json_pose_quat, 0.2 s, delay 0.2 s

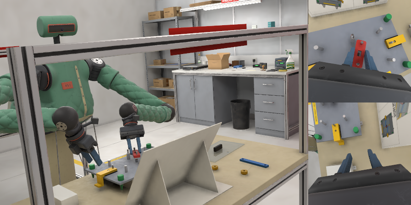R 768 -464 183, 5 46 -88, 99 -10 0, 48. L 703 -148 110, 45 -40 -80, -66 -76 0, 29. Base. Camera 1703 -1301 616, -59 78 -18, 80 59 -8
{"right": {"position": [0.768, -0.464, 0.183], "rotation": [0.161, -0.721, -0.650, -0.178], "gripper": 0.048}, "left": {"position": [0.703, -0.148, 0.110], "rotation": [0.112, 0.889, -0.331, 0.296], "gripper": 0.029}, "base": [0.000, 0.000, 0.000]}

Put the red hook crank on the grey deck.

{"right": {"position": [0.768, -0.463, 0.183]}, "left": {"position": [0.703, -0.148, 0.107], "gripper": 0.020}}
